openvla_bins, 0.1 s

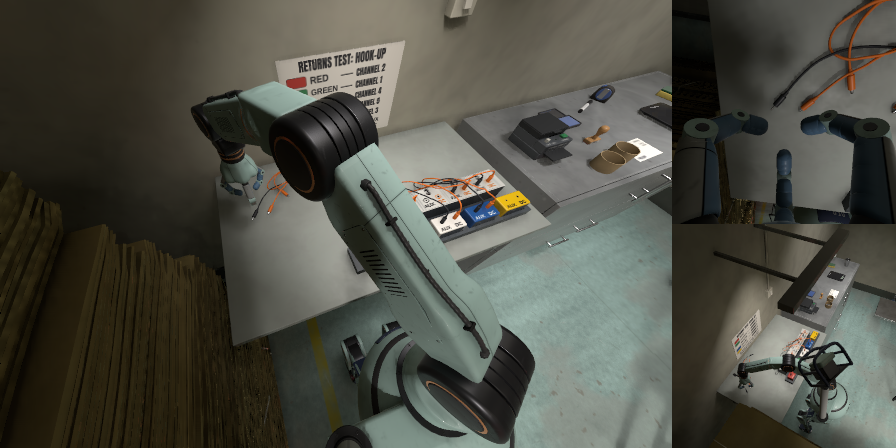R -267 -90 694, -4 55 84, 100 4 2, 40, tips 0 -28 133, 25 14 132, -24 14 132. Base. Camera 1503, 0 -53 -85

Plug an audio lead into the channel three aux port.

127 132 134 129 132 130 72 128 128 128 128 128 128 128 128 128 128 128 128
